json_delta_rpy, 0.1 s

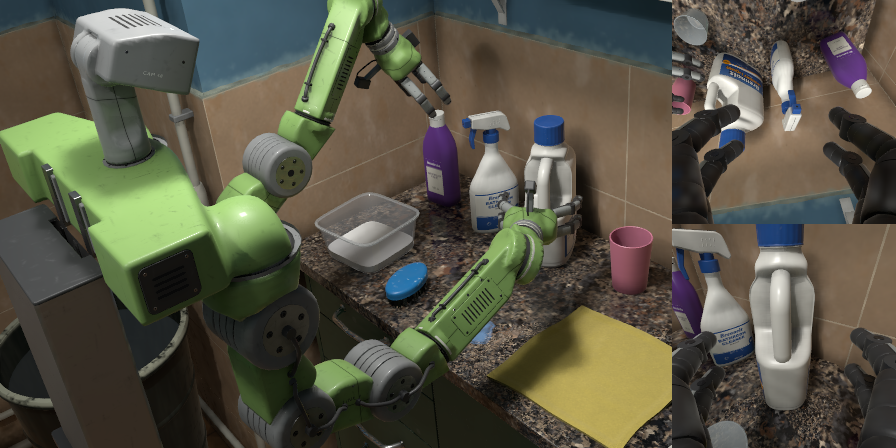R 752 -17 1074, 80 56 -20, 57 -82 0, 118, tips 18 -67 147, 18 67 147, -18 67 147, -18 -67 147. L 678 201 1273, 53 0 -85, 21 97 13, 78, tips 18 47 147, 18 -47 147, -18 -47 147, -18 47 147. Camera -253 -1023 1902, 43 75 -50, 82 -56 -14

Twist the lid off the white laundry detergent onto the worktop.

{"right": {"position": {"x": 4.7, "y": 3.8, "z": -0.4}, "rotation": {"roll": -0.3, "pitch": 0.0, "yaw": 0.0}}}
